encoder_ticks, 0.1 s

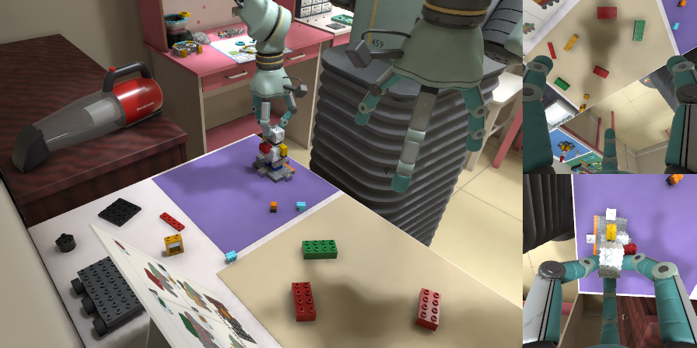R joints 109 26 -117 124 -105 71 -87, 387 -76 113, 0 10 -100, 94 -34 -3, 20, tips 0 -20 145, 17 11 145, -12 7 144. L joints 122 52 -100 95 -116 129 -93, 471 324 320, 0 0 -100, 0 -100 0, 142, tips 0 82 147, 71 -41 147, -71 -41 147. Torso joints 299. Base. Camera 860 542 577, -47 -64 -61, -82 57 2
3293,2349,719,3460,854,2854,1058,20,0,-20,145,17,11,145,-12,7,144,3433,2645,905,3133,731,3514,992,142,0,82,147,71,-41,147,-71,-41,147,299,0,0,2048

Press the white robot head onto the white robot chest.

3297,2348,721,3461,858,2858,1058,5,1,-2,136,0,-10,131,-10,6,143,3434,2645,905,3135,731,3515,993,142,0,82,147,71,-41,147,-71,-41,147,299,0,0,2048
